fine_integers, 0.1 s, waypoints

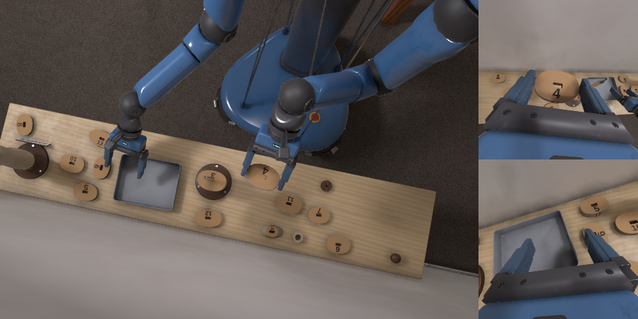R 566 -389 73, 77 3 -64, 4 -100 0, 94. L 456 2 356, 77 0 -64, 0 -100 0, 82. Base. Camera 523 -34 1389, -8 -3 -100, -36 93 0
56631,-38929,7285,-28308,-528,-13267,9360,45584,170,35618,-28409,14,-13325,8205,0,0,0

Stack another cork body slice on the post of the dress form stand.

56726,-38978,7337,-28310,-528,-13259,9360,45735,194,35623,-28413,15,-13316,6200,1117,-5355,419
